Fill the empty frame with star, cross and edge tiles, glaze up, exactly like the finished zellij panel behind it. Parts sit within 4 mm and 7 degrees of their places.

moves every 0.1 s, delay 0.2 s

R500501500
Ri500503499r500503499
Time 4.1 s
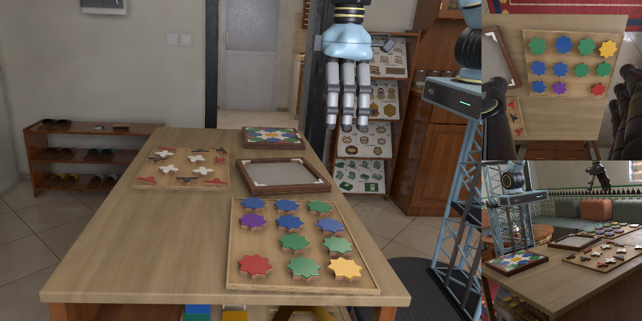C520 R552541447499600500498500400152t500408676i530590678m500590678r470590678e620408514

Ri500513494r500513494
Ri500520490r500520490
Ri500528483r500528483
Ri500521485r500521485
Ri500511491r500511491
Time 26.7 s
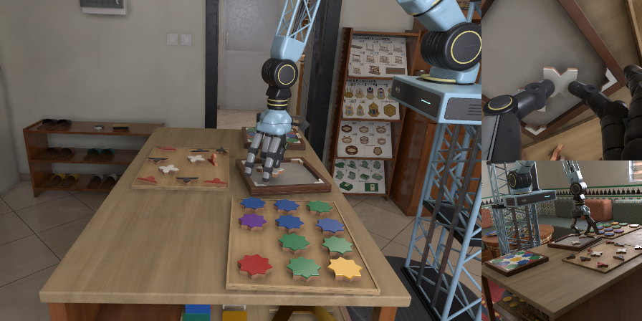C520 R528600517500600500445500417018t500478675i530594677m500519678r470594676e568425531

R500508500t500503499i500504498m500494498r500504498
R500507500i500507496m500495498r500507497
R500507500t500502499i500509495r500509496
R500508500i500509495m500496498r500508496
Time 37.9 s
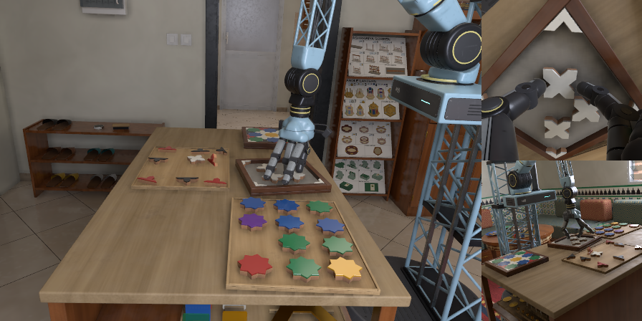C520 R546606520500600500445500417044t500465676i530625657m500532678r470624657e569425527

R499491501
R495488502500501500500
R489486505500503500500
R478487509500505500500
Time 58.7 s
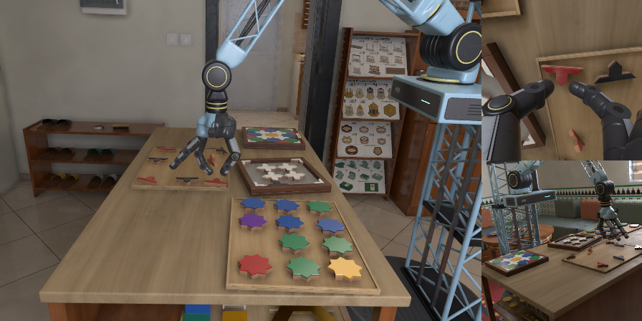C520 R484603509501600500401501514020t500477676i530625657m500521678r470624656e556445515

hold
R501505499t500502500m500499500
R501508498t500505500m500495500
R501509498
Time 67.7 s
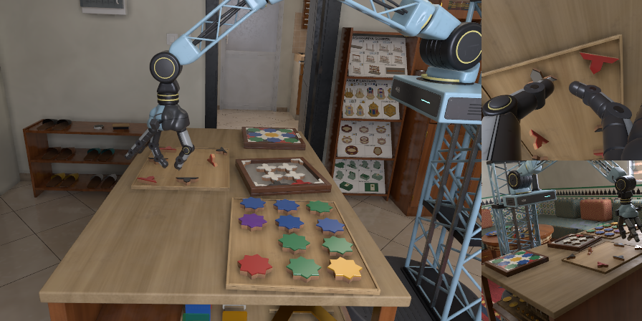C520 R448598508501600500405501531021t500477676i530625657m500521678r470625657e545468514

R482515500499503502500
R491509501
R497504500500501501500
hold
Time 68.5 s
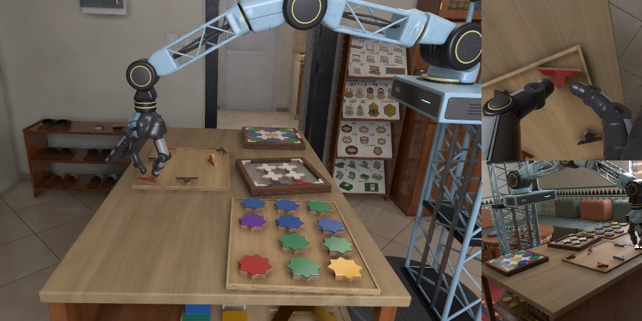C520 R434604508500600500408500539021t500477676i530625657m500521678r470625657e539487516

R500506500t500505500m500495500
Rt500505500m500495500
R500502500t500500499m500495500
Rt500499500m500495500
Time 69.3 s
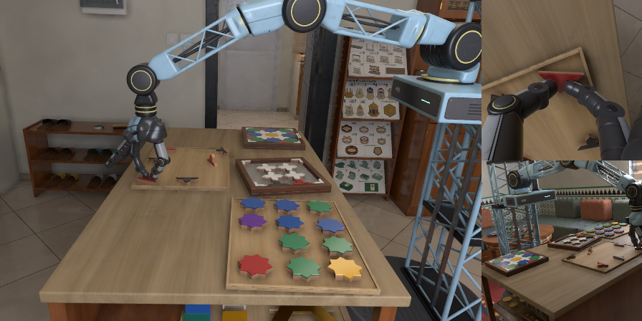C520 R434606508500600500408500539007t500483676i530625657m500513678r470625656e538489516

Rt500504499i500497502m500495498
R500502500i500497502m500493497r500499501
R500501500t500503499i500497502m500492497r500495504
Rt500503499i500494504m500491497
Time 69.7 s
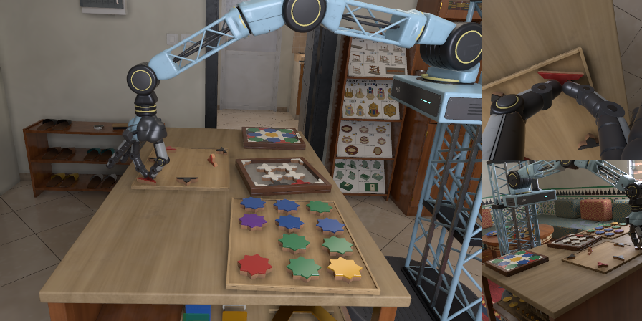C520 R434606508500600500408500539000t500488674i530620661m500511677r470620661e538489516

R501500500t500504498i500494504m500491496r500497502
R501499500t500505498i500495504m500490495r500497502
R500497500t500506498i500497503m500489495r500496502
R500494500t500507497i500497502m500488494r500496503
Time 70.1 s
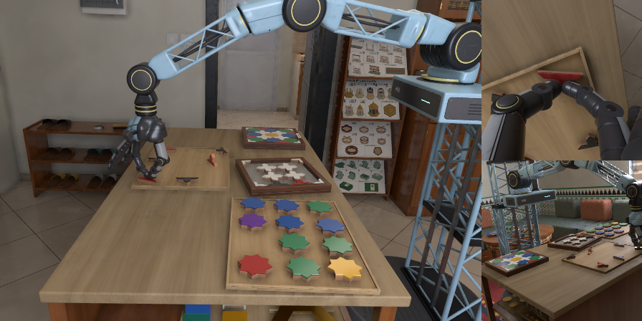C520 R434606508500600500408500539000t500488674i530614665m500510677r470615664e539489516

R501490500i500497502m500487494r500497502
R506486501500502500500t500508496i500497502m500486493r500497502
R512484502500506500500t500509496m500485493
R524484503500511500500t500510495i500498501m500484492r500498502
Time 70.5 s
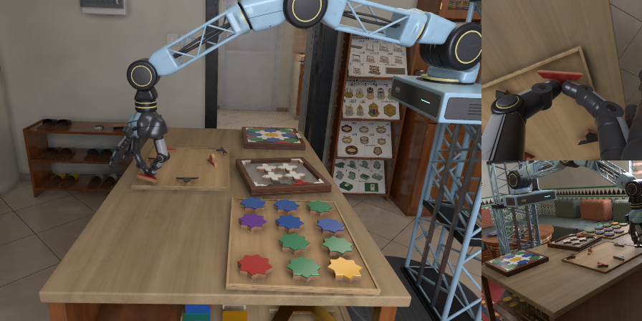C520 R435603508500600500408500539000t500488674i530611668m500509676r470611667e539486515

R536487504500515500500t500511495i500498501m500483492r500498502
R547491504500517499500i500497501m500482491r500497502
R553495505501517499500t500512494i500498501m500481490r500499500
R556498506501517499500t500513494i500498501m500480490
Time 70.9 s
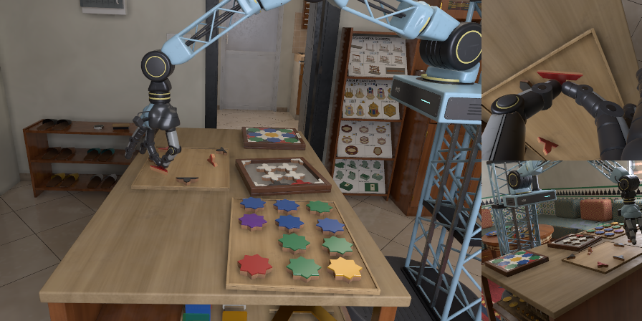C520 R446597509499600500416500555000t500488674i530608669m500509676r470609669e544470513

R556498506500517499500i500498502m500479489r500498501
R556499506500517499500t500514493i500497502m500478488r500496502
R555499506500517499500t500515493m500477488e525466488
R555499505500517499500t500516492i500497501m500476487r500497502e525469488
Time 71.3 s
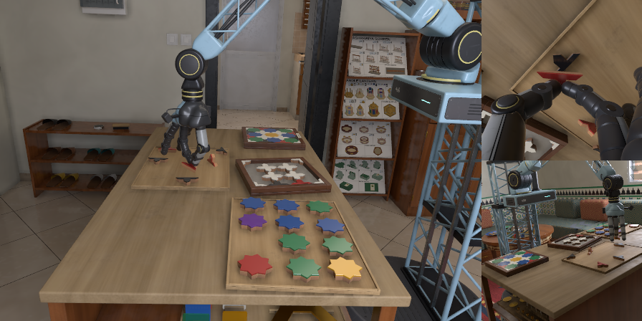C520 R469595512499600500432500574000t500488675i530606671m500509676r470607670e553451510

R555499505501517499500i500498501m500475486r500497502e525470491
R555501506501517499500t500517491i500498501m500474485e523472494
R554503506500517499500t500518491i500498501m500473485r500497501e522475495
R550506505500517499500i500497501m500472484r500497501e518481495
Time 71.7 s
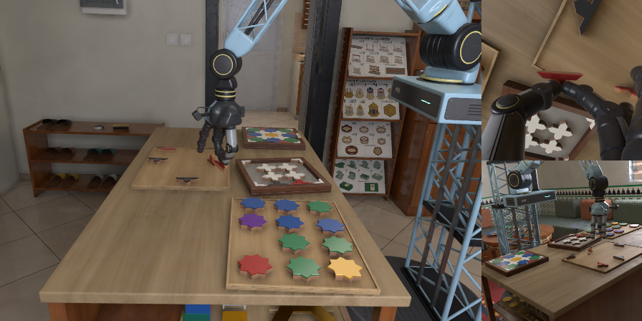C520 R492595514499600500453500588000t500488675i530602672m500509676r470603673e563438506

R543509504500516499500t500519490i500497502m500471483
R530512503500512499500t500520489m500470482r500498501
R519514502500508499500
R508510501t500521489i500497501m500468481r500497502
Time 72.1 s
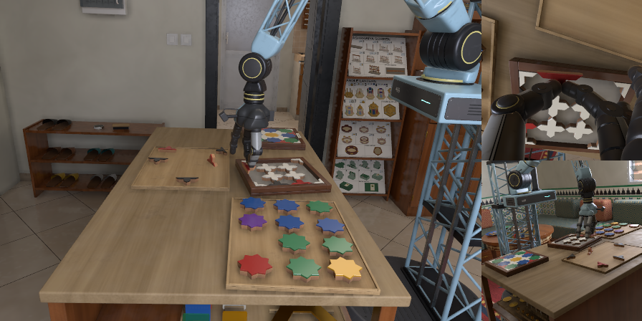C520 R512597516499600500475500597000t500488675i530599674m500509676r470599674e570430505

hold
R500501500
Rt500522488i500498501m500467480r500498501
Rt500520489m500470482r500498501
R500502500t500514493i500498501m500478488r500497501
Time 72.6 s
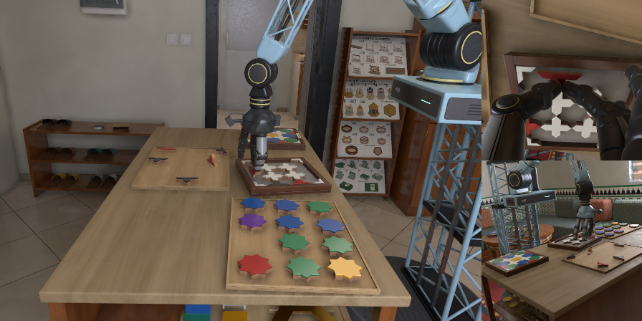C520 R515600516500600500480500598000t500488675i530596675m500509676r470596676e570431505

R500504499500499500500t500511495m500483492
R499506499t500508497m500487494r500499500
R499508499500499500500t500506497m500490495
R500508500t500505498m500492496
R500507500t500504498m500494497r500501500
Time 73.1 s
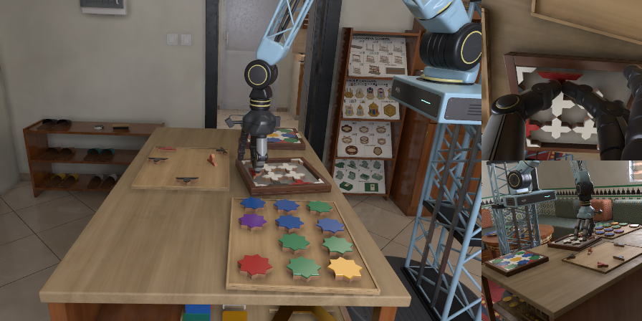C520 R515601516500600500479500598000t500488675i530594676m500509676r470593677e569432504

R500507500t500503499m500495498
R500508500m500496498
Rt500502499
hold
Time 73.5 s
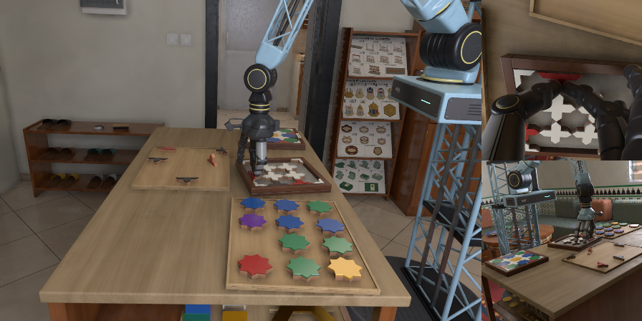C520 R515604516500600500479500598000t500488675i530594676m500509676r470595676e567434505

R501502500i500501500m500497498r500501499
Rt500501499i500502499r500502499
Ri500503499m500497499
Rt500498500i500509496m500500499r500509496
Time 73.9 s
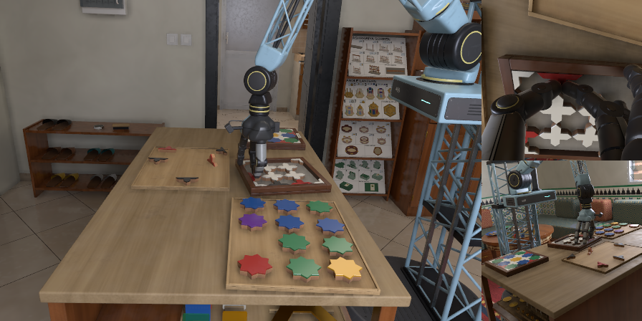C520 R515605516500600500479500598000t500488674i530595676m500510676r470595676e566434505

R500501500t500493501i500517491m500506501r500519489
Rt500490502i500521486m500511502r500520488
Rt500490502i500519486r500516489
Rr500512490
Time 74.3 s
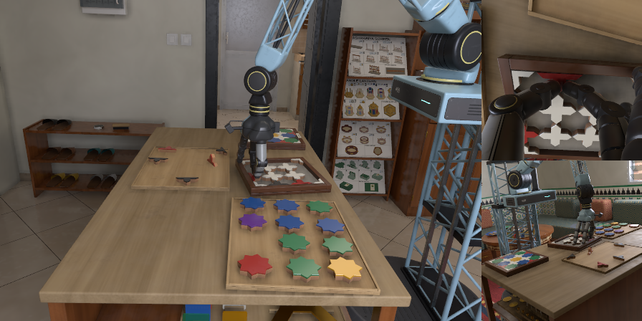C520 R515605516500600500479500598004t500485674i530608670m500512676r470609669e566434505

Ri500507494r500506495
Rt500499500r500505496
Rr500505496
R500500500
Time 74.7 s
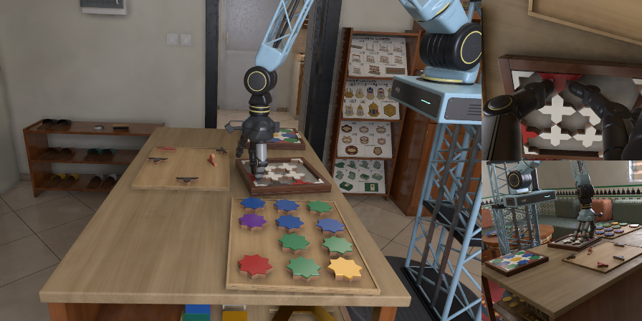C520 R515605516500600500479500598020t500477676i530623658m500520678r470621661e566434505

R500498500
R500495500
R500491501r500502498
R495487503500504500500
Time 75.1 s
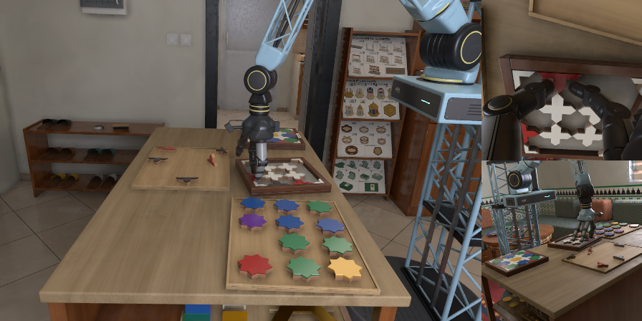C520 R515604516500600500479500598020t500477676i530624657m500520678r470623659e567434505

R489485505500509500500
R478487509500517500500
R468491512500524500500
R458495516500527500500r500503497
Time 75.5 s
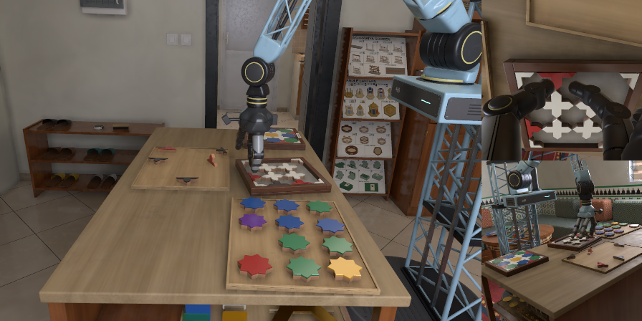C520 R512599517500600500487500599020t500477676i530624657m500520678r470623659e569431504

R453498518500528500500
R452501520500528500500
R452502519501528500500
R451502519501528500500
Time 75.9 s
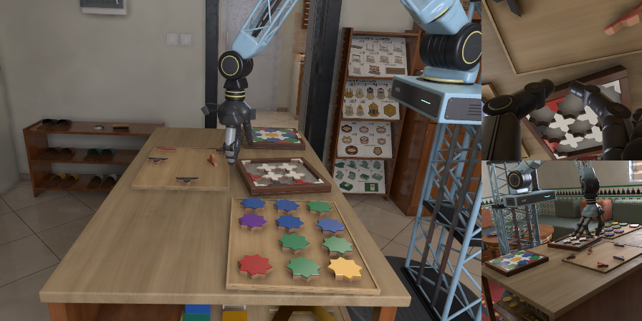C520 R495596524500600500527500596020t500477676i530624657m500520678r470622659e565438501

R451502519500528501500
R451503520500528501500
R452502520500528501500
R452502519500528501500
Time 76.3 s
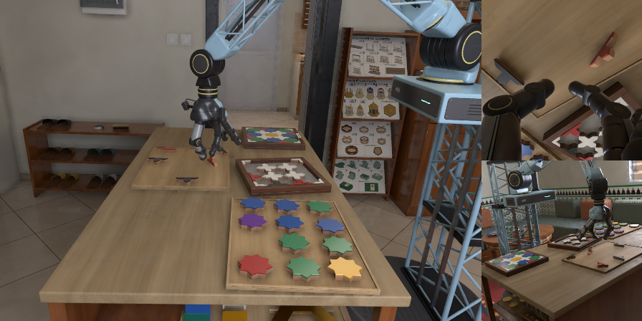C520 R474597532501600500564500577020t500477676i530624657m500520678r470622659e557452499

R451502520500528501500
R451504520500528501500
R452506519500528501500
R456509518500528501500
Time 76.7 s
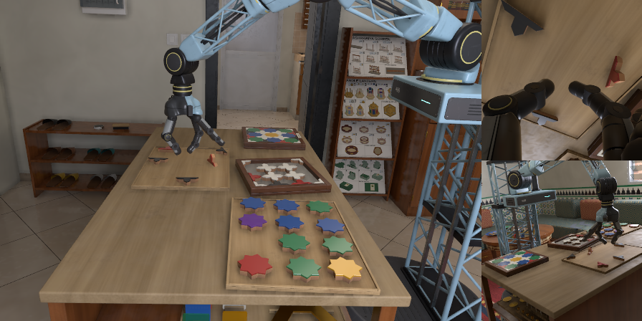C520 R454597540501600500589499545020t500477676i530624657m500520678r470622659e547468503

R462512516500527502500
R473515511500520502500
R484515506499513502500
R492510503499506501500
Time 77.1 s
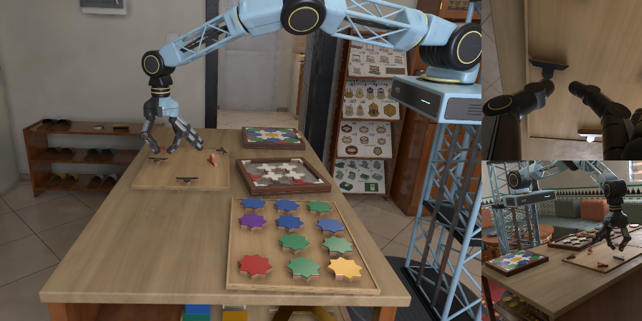C520 R437601547501600501600499507020t500477676i530624657m500520678r470622659e539488513

hold
R500501501500500501500
hold
hold
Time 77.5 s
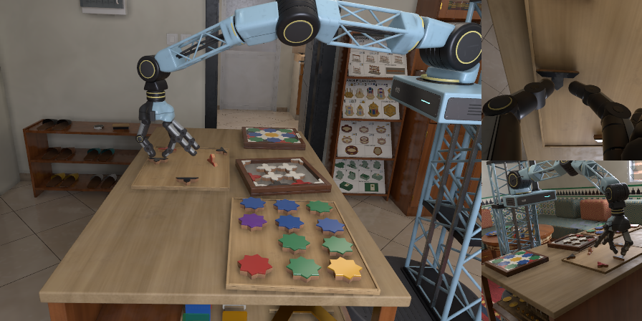C520 R434604548501600500600499499020t500477676i530624657m500520678r470622659e537495518

R498504499t500502500m500498500r500502498
R497507498t500505500m500495500
R498508499
R499506500t500505500m500495500r500503497
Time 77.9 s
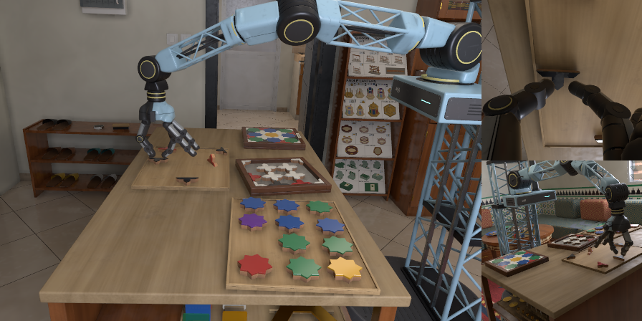C520 R433604547500600500600500499018t500478676i530624657m500520678r470622660e537495517

Rt500505500m500495500
Rt500505500m500495500
R501502500t500505500m500495500
Rt500505500m500495500
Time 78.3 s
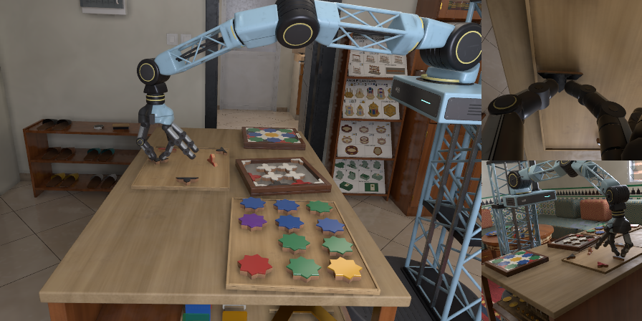C520 R433606547500600500600500499006t500484676i530624657m500513678r470621660e537497518

Rt500505500m500495500
Rt500501499m500498499
R500503500t500510495i500497503m500483492r500502498
Rt500519490i500493506m500469483r500498501
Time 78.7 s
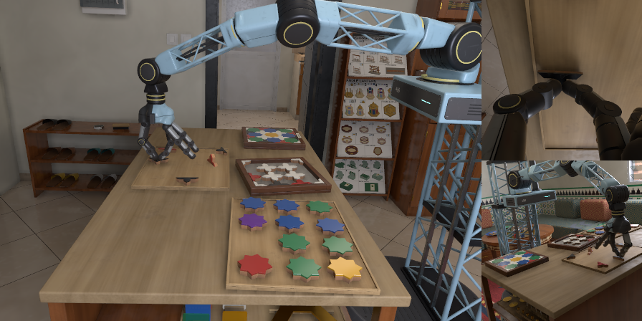C520 R433606547500600500600500499000t500488676i530624657m500510679r470621660e537497518

R500502500t500526486i500493506m500461475r500495504
Ri500492506r500494505
R500501500i500492506r500495504
R500500500i500492506r500496503
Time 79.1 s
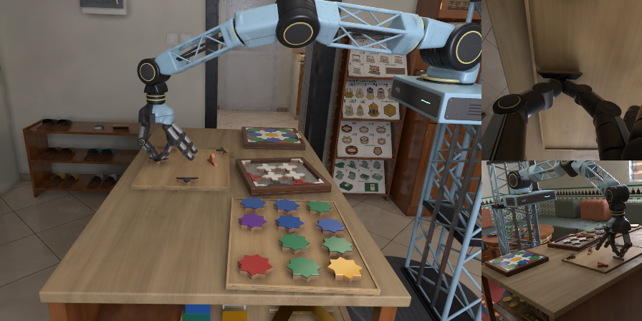C520 R433606547500600500600500499000t500488675i530618662m500509678r470614666e537497518

R499499500i500492505
R500497500i500492505r500498501
R500493500i500492505r500498501
R501489500i500492505
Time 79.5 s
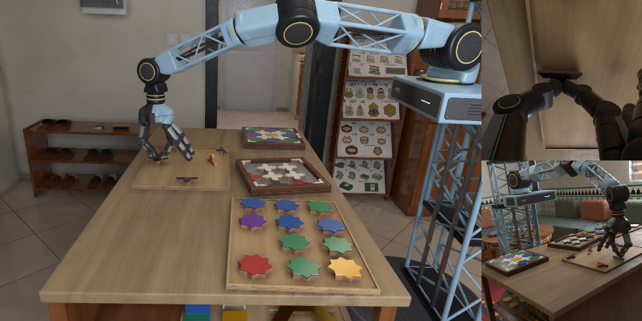C520 R433605547500600500600500499000t500488675i530608669m500509678r470609669e537497518

R505485499500496500500i500493503r500496502
R512484498500490500500e507475485
R524485496500481500500i500497501r500495503
R535487493500473500500i500497501r500495503
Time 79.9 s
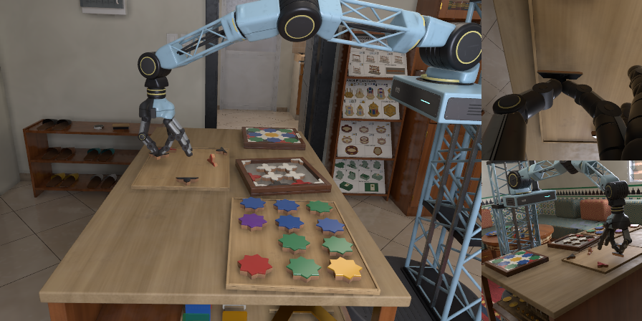C520 R434600547500600500600500503000t500488675i530598675m500509678r470605671e538493516

R546491492500469500500
R552495491501468499500
R555498490501468499500
R554499491501468499500
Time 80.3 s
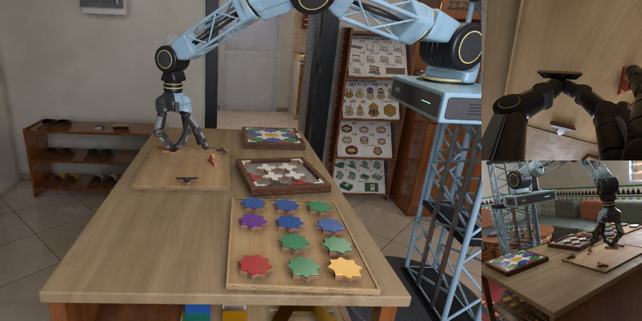C520 R450596544499600499591501541000t500488675i530595676m500509678r470600674e544475508

R554499491500468499500
R554499491500469499500
R554498491500469499500
R554499490500468499500
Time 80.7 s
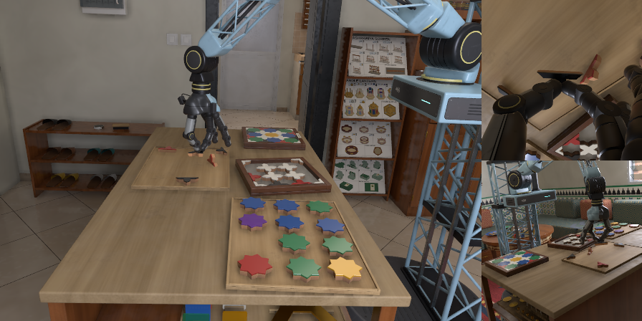C520 R472595541499600500563501578000t500488675i530595676m500509678r470600675e553455504

R554500491501468499500
R553503491501469499500
R549506492500469498500
R542509493500470498500
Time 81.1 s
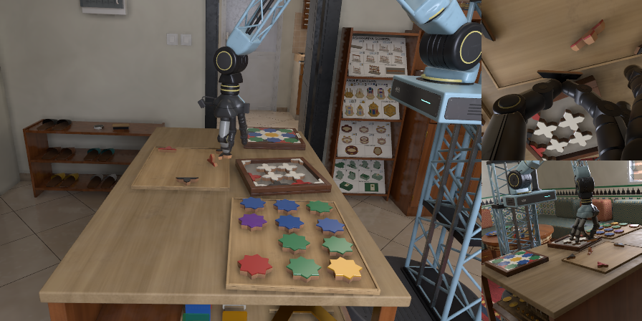C520 R495595537499600500522500598000t500488675i530595676m500509678r470600675e562439507

R529512495500477499500
R518513497500485499500
R509510499
hold
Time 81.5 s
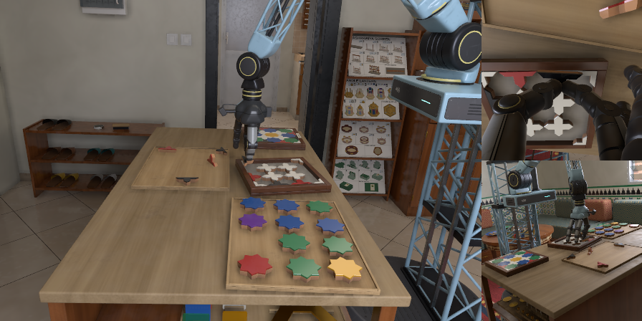C520 R510598534499600500484500599000t500488675i530595676m500509678r470600675e566431513

hold
hold
R500503500t500524488i500499501m500464478
R501505499t500519491m500471484
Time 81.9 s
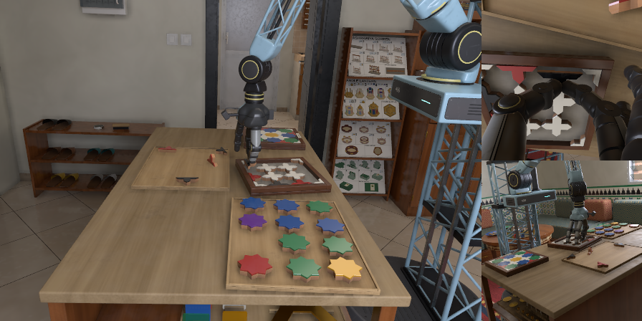C520 R512600534500600500481500598000t500488675i530595676m500509678r470600675e566431514

R501507499t500515494m500477489
R500508499t500512495m500481491
R500508500t500510496m500484493
R500507500t500509496m500486493
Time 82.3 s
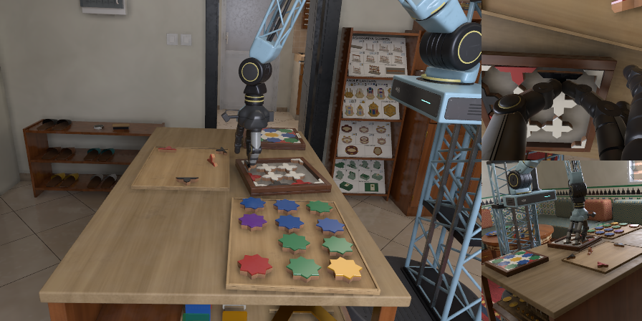C520 R512602534501600500481500598000t500488676i530594677m500509678r470600675e565432514

R500508500t500508497m500487495
R500508500t500507497m500488495
R500506500m500489495
Rt500506498m500490496
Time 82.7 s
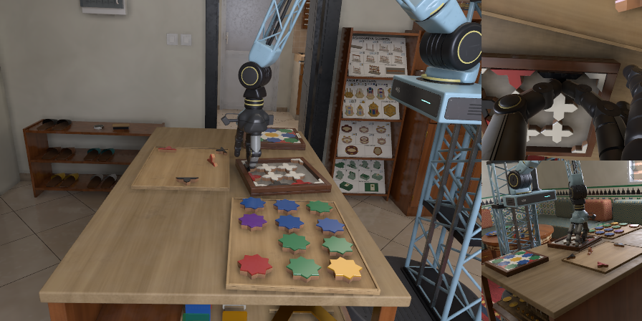C520 R512605533501600500481500598000t500488676i530594677m500509679r470600675e563434514

Ri500501499r500500499
Rm500491496r500501499
Rt500505498i500502499
Rt500501498i500509496m500496497r500507496
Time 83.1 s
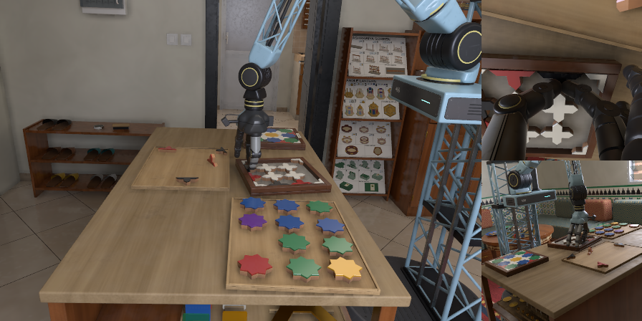C520 R512605533500600500481500598000t500488676i530594676m500509679r470599675e563435515

Rt500494500i500520489m500505499r500516490
R500502500t500489500i500522486m500511500r500522485
Rt500488501i500519486m500512501r500516489
Rt500489501i500513490r500510492
Rt500495500
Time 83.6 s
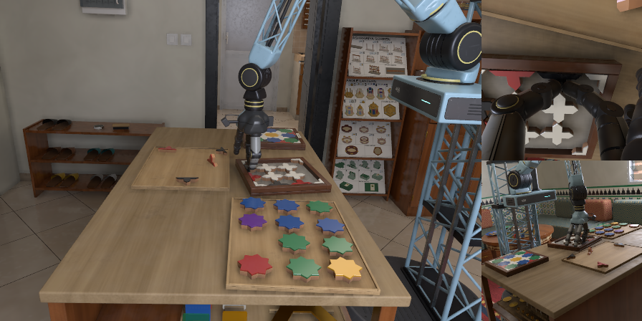C520 R512605533500600500481500598004t500485675i530612667m500513677r470615665e563435515

Rt500499500
hold
R500500501
R500498501
R500495500
